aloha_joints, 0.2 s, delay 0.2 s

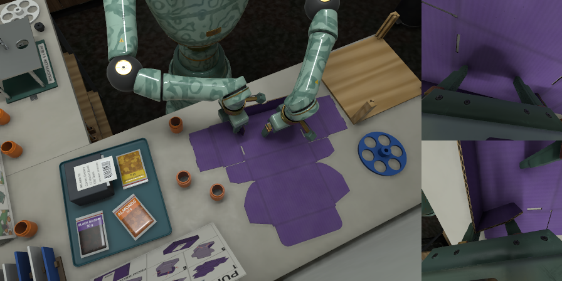R joints 79 25 -92 90 103 -94 3, 478 -83 26, -2 6 -100, 100 4 -1, 44. L joints 87 2 -105 46 127 -93 70, 555 56 16, -15 0 -99, -1 -100 0, 102. Torso joints 321. Camera 851 -346 907, -36 18 -92, 42 91 1
[1.513, 0.040, -1.841, 0.798, 2.218, -1.616, 1.221, 0.93, 1.382, 0.432, -1.598, 1.578, 1.803, -1.632, 0.047, 0.40, 0.321]

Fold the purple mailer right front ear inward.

[1.492, 0.013, -1.847, 0.750, 2.220, -1.626, 1.209, 0.94, 1.406, 0.342, -1.632, 1.532, 1.822, -1.681, 0.126, 0.00, 0.321]
